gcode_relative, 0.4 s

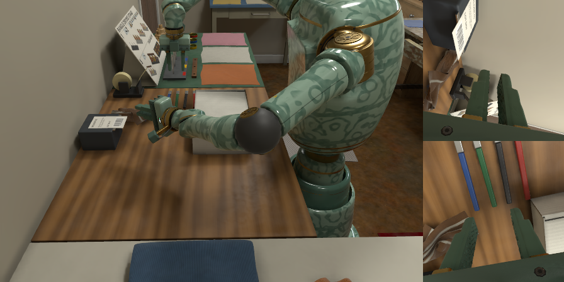R 553 -221 161, 1 0 -100, -100 -2 -1, 40. L 633 103 151, 81 -57 -12, 9 -7 99, 12. Base. Camera 401 988 648, 1 -82 -57, -100 -1 0

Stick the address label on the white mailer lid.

T2 G91 G1 X13.1 Y-4.1 Z-34.7 A0.0 B0.1 C0.3 S19.6
